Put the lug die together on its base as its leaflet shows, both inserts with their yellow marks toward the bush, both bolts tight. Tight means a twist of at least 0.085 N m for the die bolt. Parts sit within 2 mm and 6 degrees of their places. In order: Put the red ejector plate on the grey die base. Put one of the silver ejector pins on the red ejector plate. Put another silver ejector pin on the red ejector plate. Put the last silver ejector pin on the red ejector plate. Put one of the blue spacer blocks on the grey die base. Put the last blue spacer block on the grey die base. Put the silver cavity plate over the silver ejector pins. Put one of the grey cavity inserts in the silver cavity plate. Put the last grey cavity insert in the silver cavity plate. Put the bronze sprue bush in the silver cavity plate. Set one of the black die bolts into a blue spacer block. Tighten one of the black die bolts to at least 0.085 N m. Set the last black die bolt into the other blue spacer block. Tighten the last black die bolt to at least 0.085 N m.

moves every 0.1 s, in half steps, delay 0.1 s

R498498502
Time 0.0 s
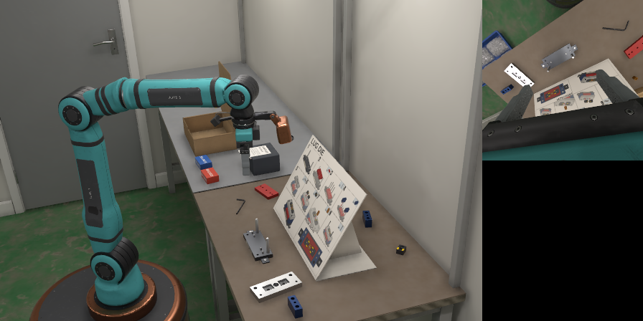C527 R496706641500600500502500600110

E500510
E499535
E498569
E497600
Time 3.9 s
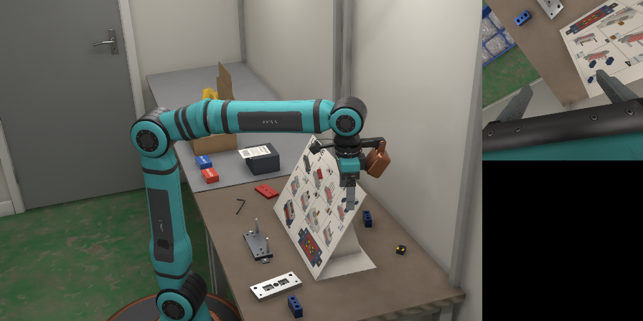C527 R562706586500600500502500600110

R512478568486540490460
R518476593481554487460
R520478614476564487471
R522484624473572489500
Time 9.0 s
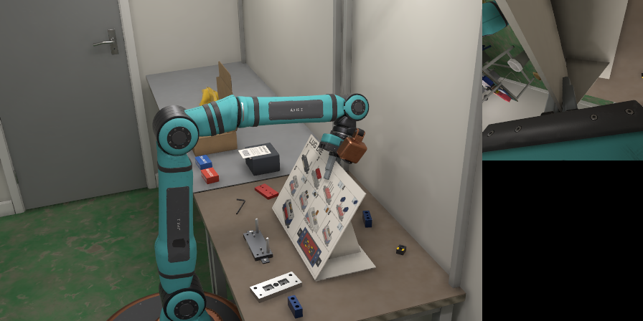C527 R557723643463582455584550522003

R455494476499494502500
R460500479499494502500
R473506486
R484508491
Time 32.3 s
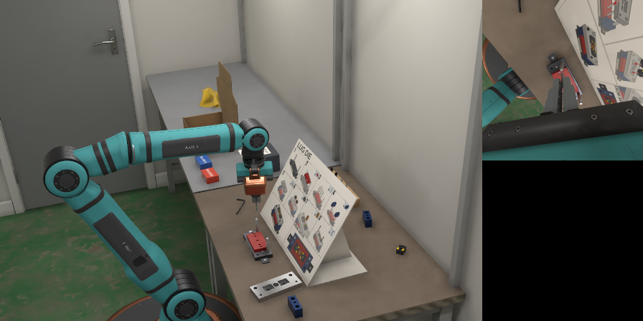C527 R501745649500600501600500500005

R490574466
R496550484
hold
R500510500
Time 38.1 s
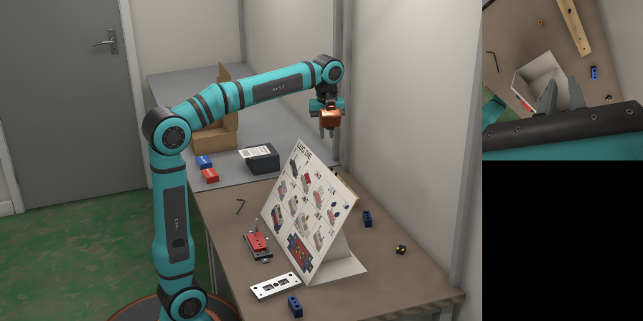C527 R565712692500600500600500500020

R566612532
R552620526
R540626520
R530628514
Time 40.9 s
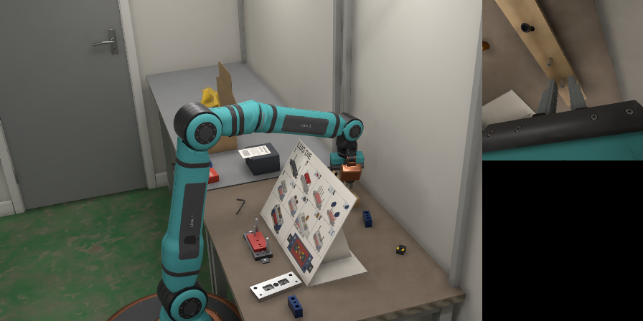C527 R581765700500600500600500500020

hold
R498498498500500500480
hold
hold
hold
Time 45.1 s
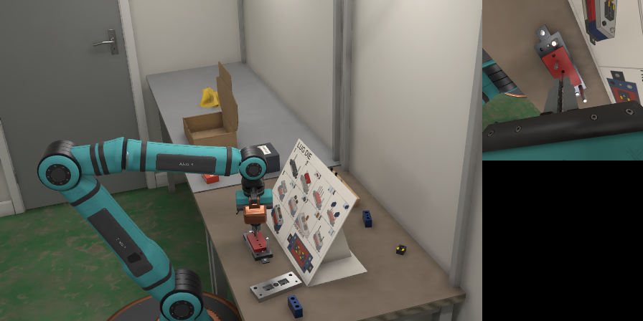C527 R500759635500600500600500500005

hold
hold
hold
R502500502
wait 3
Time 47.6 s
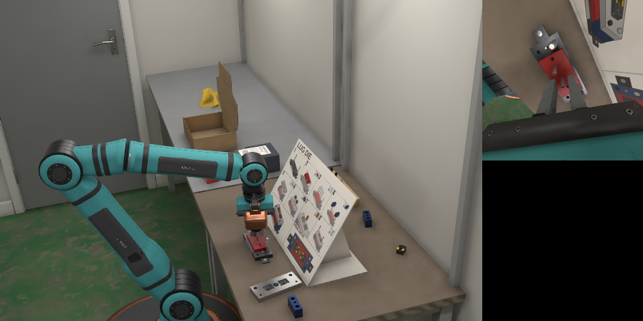C527 R500765635500600500600500500020

R500496500
R500482500
R500466502
R506450510
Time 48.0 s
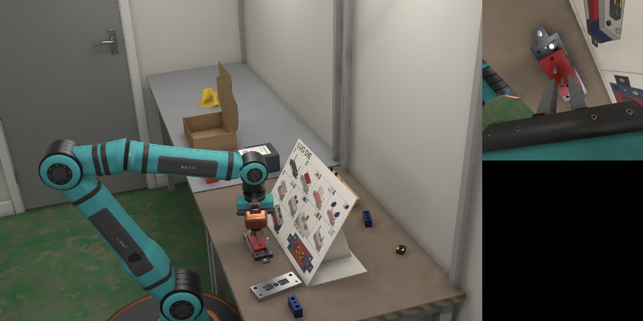C527 R500763635500600500600500500020

R516440520
R536426538
R550414554
R562404566
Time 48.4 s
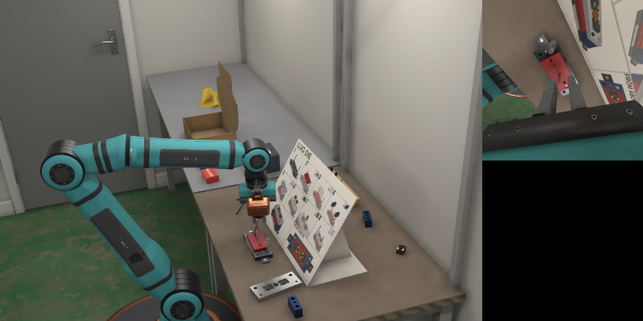C527 R504753639500600500600500500020

R566400572
R568398574
R566398574
R564396572
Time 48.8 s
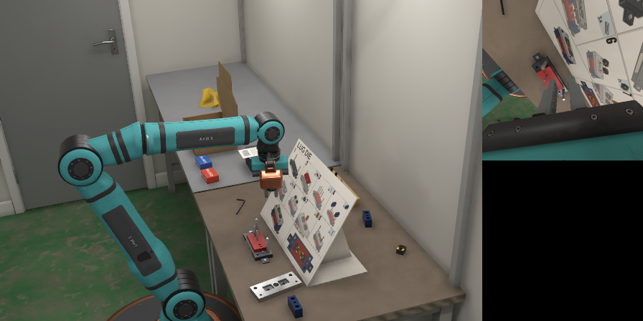C527 R513739649500600499600500500020

R564394572
R562390570
R562390570
R564396570
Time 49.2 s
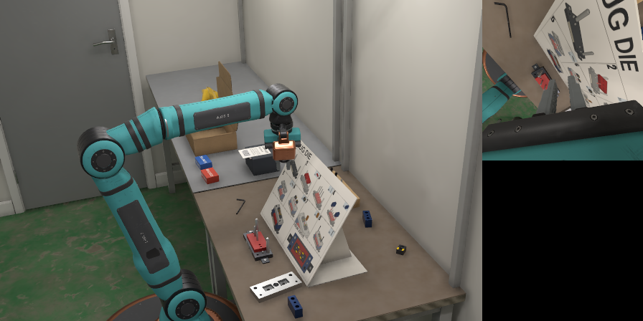C527 R526719662500600499600500500020

R572408574
R582430582
R592456588
R598484590
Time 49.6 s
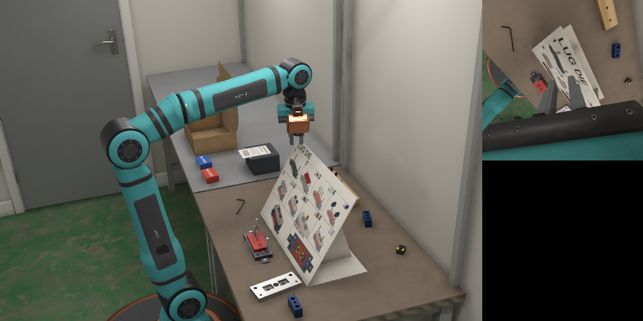C527 R538704675500600500600500500020

R602508590
R602530590
R598546586
R592564580
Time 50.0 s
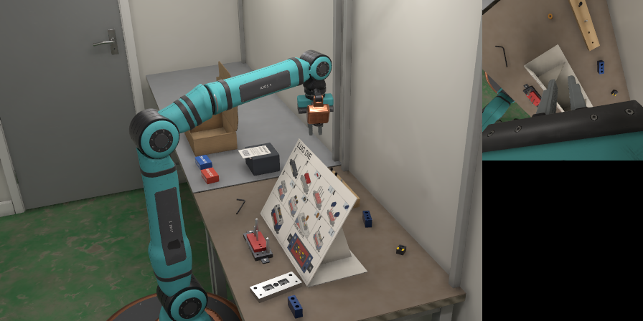C527 R555706690500600499600500500020

R586578574
R578592566
R568604558
R556614546
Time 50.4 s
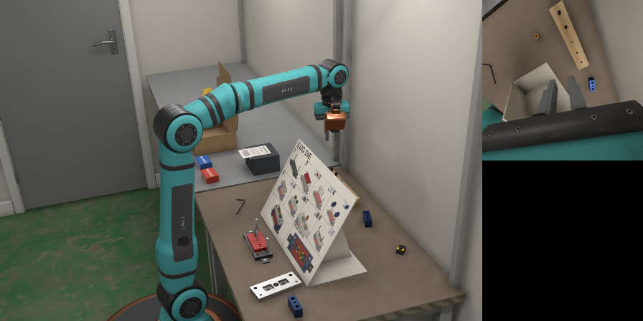C527 R570720703500600499600500500020

R544622538
R532630528
R524630520
R514616512
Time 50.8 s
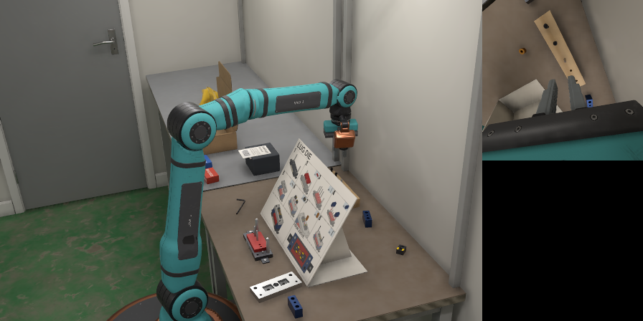C527 R577741709500600500600500500020

R506594504
R502562500
R500536500
hold
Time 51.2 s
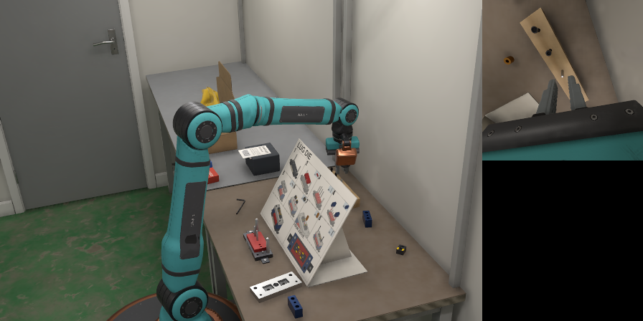C527 R579756710500600500600500500020

hold
hold
R498498498
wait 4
R496496496
hold
hold
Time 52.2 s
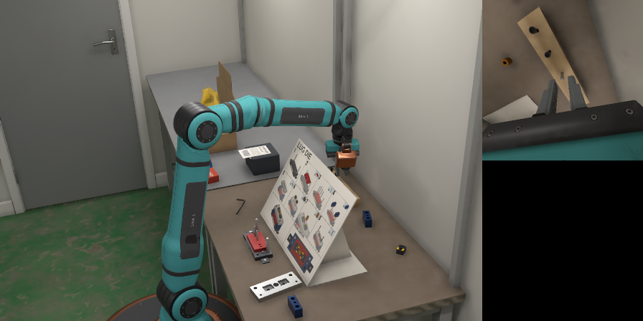C527 R579757710500600500600500500020

hold
R498496498
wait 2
R498514498
R498530498
R498542498
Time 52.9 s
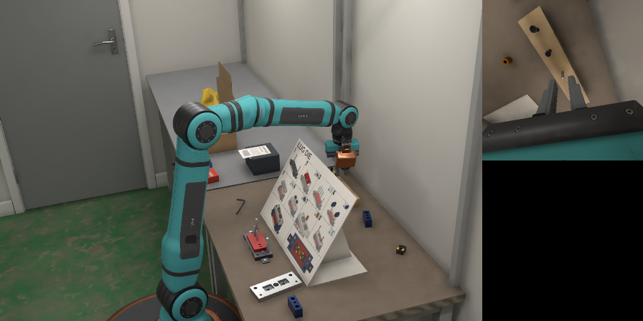C527 R579758710500600500600500500020

R498540498
R498526498
hold
hold
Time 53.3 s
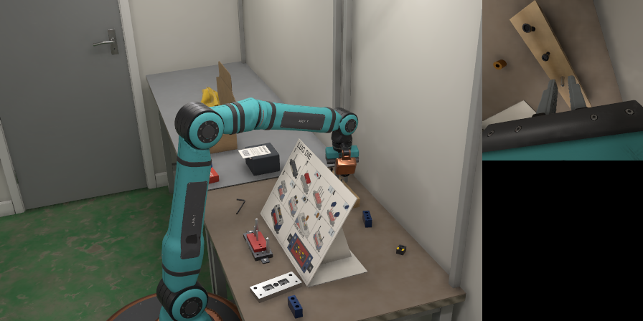C527 R579764710500600500600500500020

hold
hold
R498496498500500500480
hold
hold
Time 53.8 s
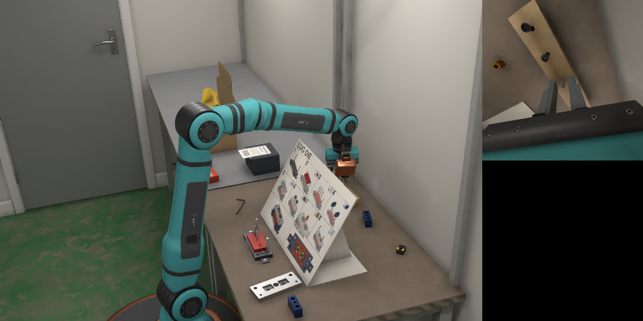C527 R579765710500600500600500500016

hold
R498490500
R498474500
R498446498
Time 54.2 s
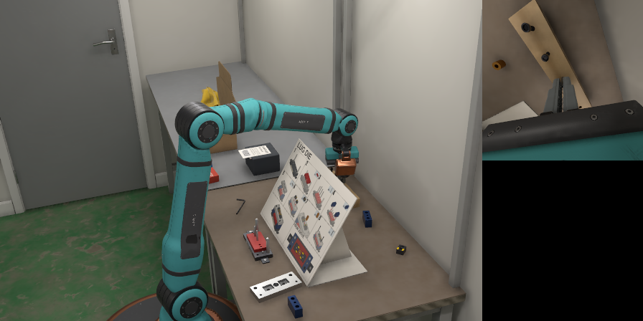C527 R579764710500600500600500500005

R496416498
R488390498
R474376498
R458372496
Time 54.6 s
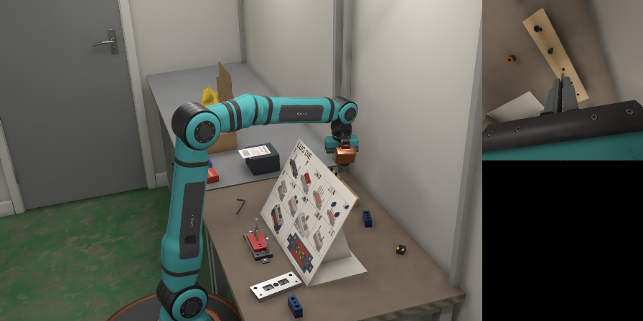C527 R578751710500600500600500500005

R442376494
R426384492
R412394490
R398408488
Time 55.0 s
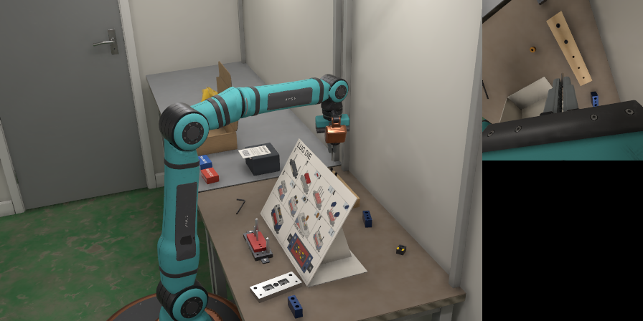C527 R568731709500600500600500500005

R388420486
R380432480
R376446474
R374462464
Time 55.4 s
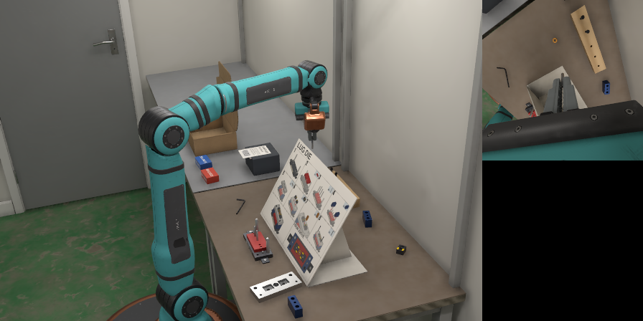C527 R550718707501600500600499500005

R374480452
R382502438
R394522422
R410540410
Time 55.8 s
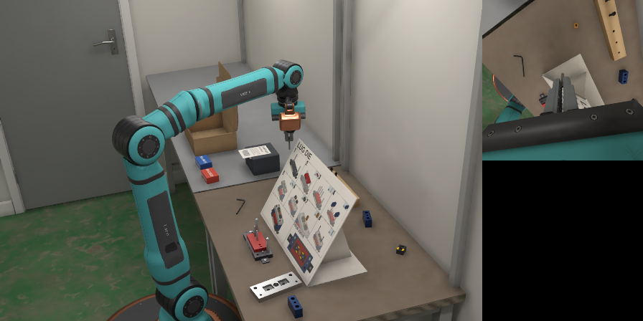C527 R530716699501600500600499500005

R426550398
R438554390
R448554386
R454552382
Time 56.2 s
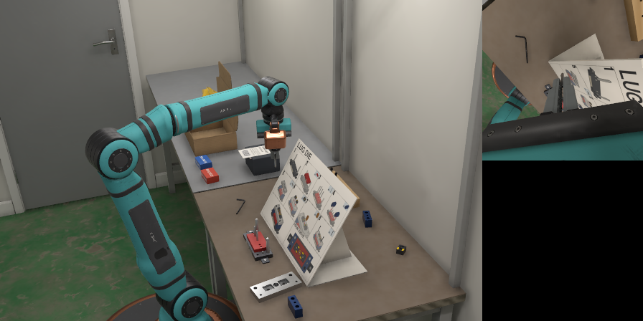C527 R518724682500600501600500500005

R458548380
R460546376
R460544376
R462544376
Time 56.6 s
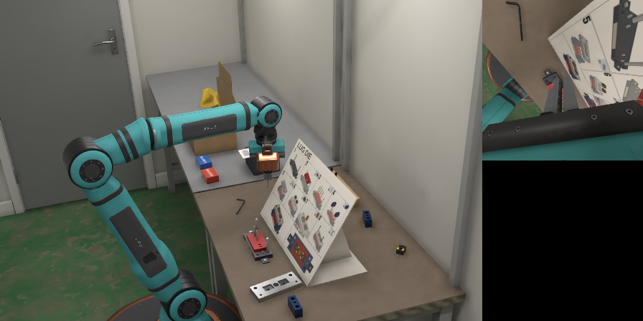C527 R511733662500600501600500500005

R464548376
R466556380
R468566386
R472576400
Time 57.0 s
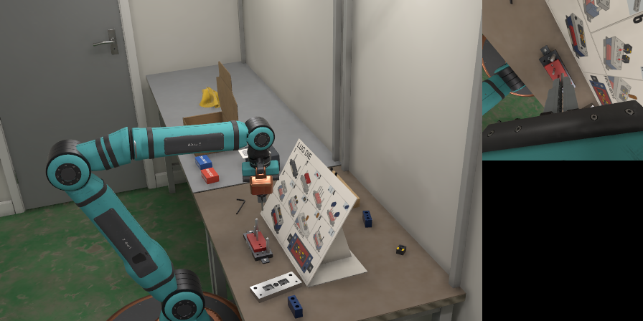C527 R505741642500600501600500500005

R478586420
R486584446
R494570470
R498546486
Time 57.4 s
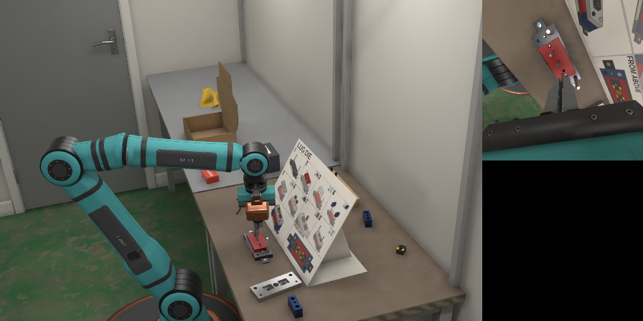C527 R502755630500600501600500500005

R500524496
hold
hold
hold
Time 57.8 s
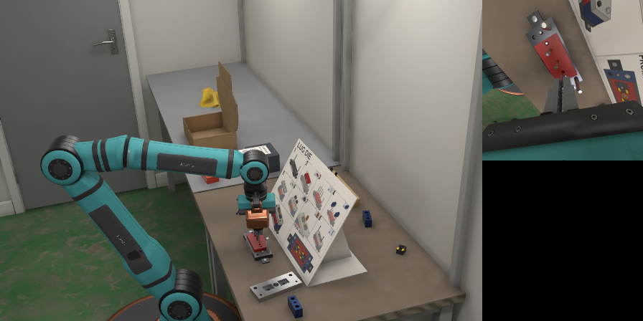C527 R502760629500600500600500500005

hold
hold
R500500500
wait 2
R500502502
R502504502
R502506500
R500508500
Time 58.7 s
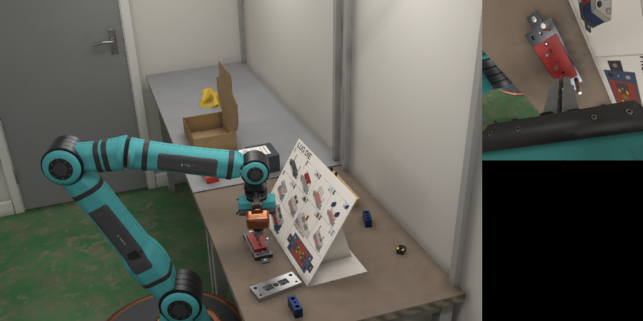C527 R502761629500600500600500500005

R500510500
R500512500
R500512500
R500510500
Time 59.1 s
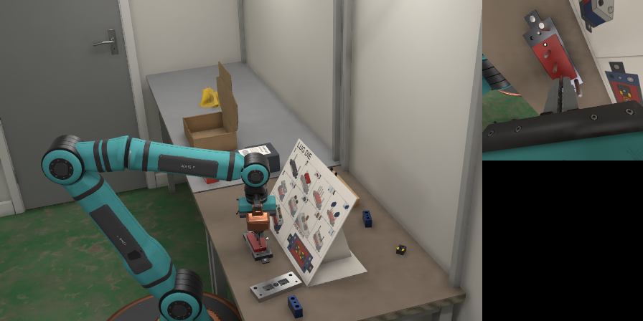C527 R502762629500600500600500500005

R498510500
R498512500
R498510500
R500506500
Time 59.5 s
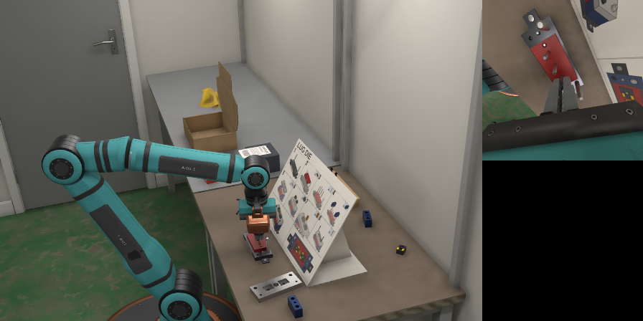C527 R502764629500600500600500500005

hold
hold
R500498500
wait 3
R500500500500500500531
hold
hold
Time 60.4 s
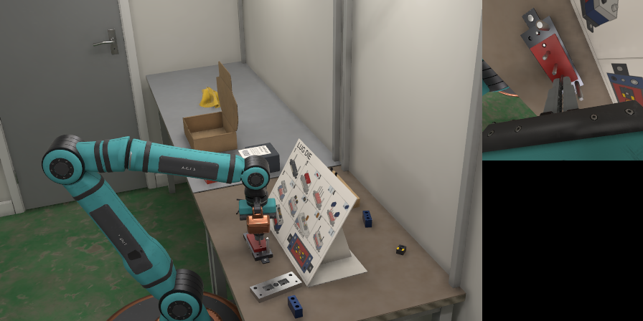C527 R502765629500600500600500500015

R498498500
R498492500
R500480500
R506462502
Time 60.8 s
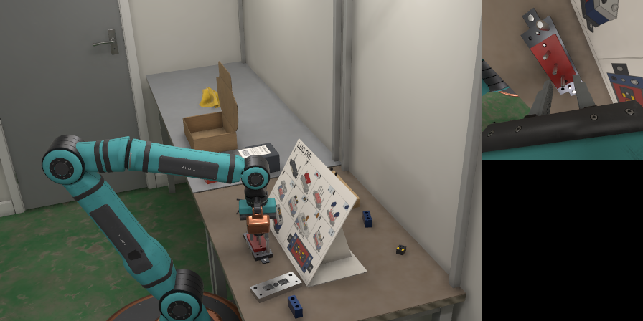C527 R502764629500600500600500500036

R520438506
R536418510
R556402516
R572394520
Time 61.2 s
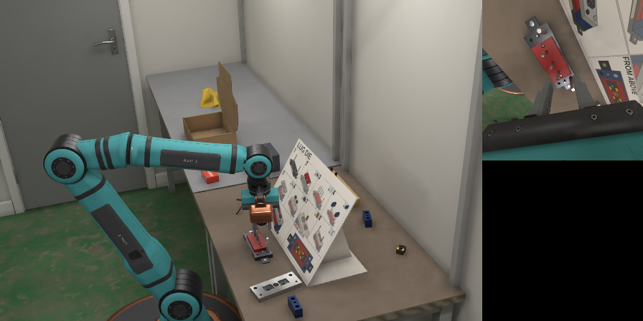C527 R506754630500600500600500500036

R580390522
R584388524
R584386526
R582384526
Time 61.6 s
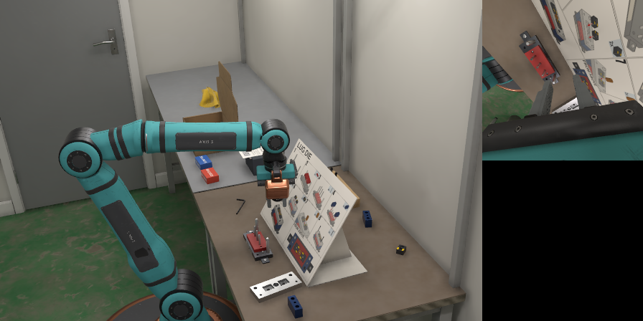C527 R519736634500600500600500500036

R578382526
R576384526
R578386530502502500500
R586398536
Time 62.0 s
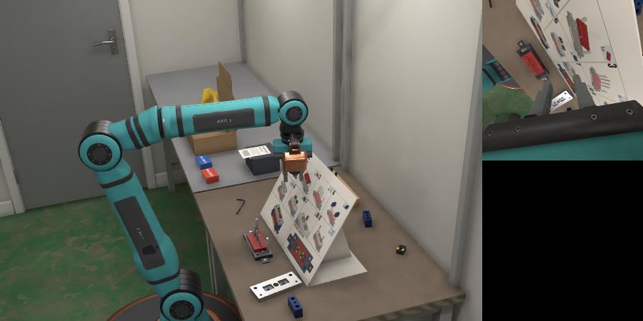C527 R532716638500600500600500500036

R598418544
R610444551
R620470555
R624494557
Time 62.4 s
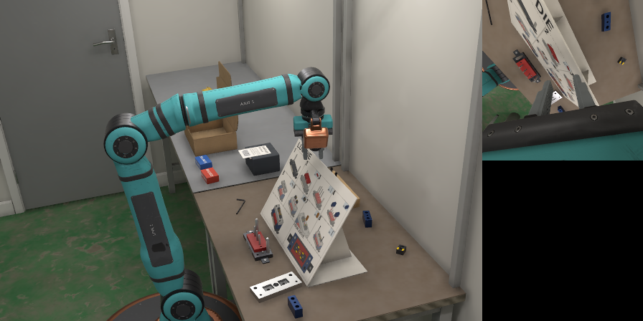C527 R546704644500600500600500499036

R624516557500502500500
R620538555
R613558553
R603576547
